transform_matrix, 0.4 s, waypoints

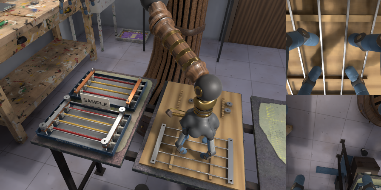R 462 -352 237, 0 0 -100, 0 100 0, 195, tips 0 -110 179, 109 0 179, 0 109 179, -109 0 179. L 568 747 28, 0 0 -100, -19 -98 0, 79, tips 0 50 179, 49 0 178, 0 -49 178, -49 0 178. Camera 1049 1027 730, -48 -59 -65, -77 63 -1
right matrix: -1.000 0.001 -0.002 0.462 0.001 1.000 -0.001 -0.352 0.002 -0.001 -1.000 0.237; gripper: 0.195; thumb: 0.000 -0.110 0.179; index: 0.109 0.000 0.179; middle: 0.000 0.109 0.179; ring: -0.109 0.000 0.179
left matrix: 0.982 -0.187 -0.003 0.568 -0.187 -0.982 0.002 0.747 -0.003 -0.001 -1.000 0.028; gripper: 0.079; thumb: 0.000 0.050 0.179; index: 0.049 0.000 0.178; middle: 0.000 -0.049 0.178; ring: -0.049 0.000 0.178

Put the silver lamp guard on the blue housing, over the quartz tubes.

right matrix: -1.000 0.001 -0.002 0.462 0.001 1.000 0.001 -0.352 0.002 0.001 -1.000 0.237
left matrix: 0.982 -0.187 -0.001 0.568 -0.187 -0.982 0.004 0.747 -0.002 -0.003 -1.000 0.025; gripper: 0.076; thumb: 0.000 0.047 0.179; index: 0.047 0.000 0.178; middle: 0.000 -0.047 0.179; ring: -0.047 0.000 0.179
